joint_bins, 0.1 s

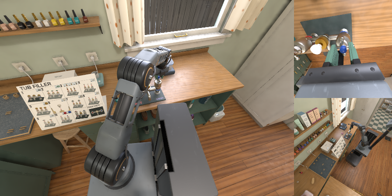R joints 119 44 71 7 58 -45, -203 -526 189, 4 -16 -99, -97 -23 0, 31. Torso joints 579. Base. Head -95 52. Camera -67 91 739, -5 -61 -79, -100 9 0

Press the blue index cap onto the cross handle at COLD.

128 127 127 128 130 128 83 128 128 128 128 128 128
